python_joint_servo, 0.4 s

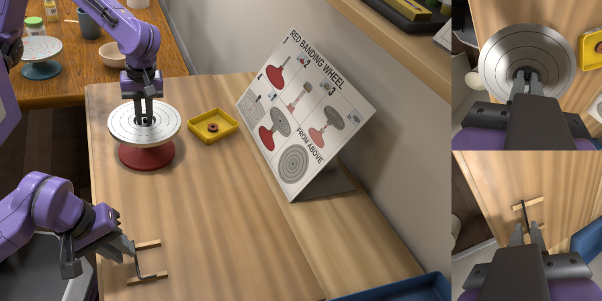R joints 68 73 123 123 -75 -92 -34, 512 -254 886, 47 18 -87, 81 30 50, 17. L joints 158 -1 24 95 13 -76 152, 486 91 948, 0 0 -100, 97 24 0, 13. Torso joints 599. Camera 678 -677 1551, 2 75 -67, 100 5 8
right.servo_j([1.193, 1.265, 2.143, 2.146, -1.316, -1.605, -0.600])
right.gripper.move(0.017)
left.servo_j([2.763, -0.019, 0.421, 1.661, 0.226, -1.332, 2.653])
left.gripper.move(0.013)
torso.move(0.599)

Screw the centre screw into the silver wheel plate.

right.servo_j([1.193, 1.266, 2.144, 2.146, -1.316, -1.604, -0.601])
left.servo_j([2.779, -0.052, 0.394, 1.661, 0.274, -1.329, 2.757])
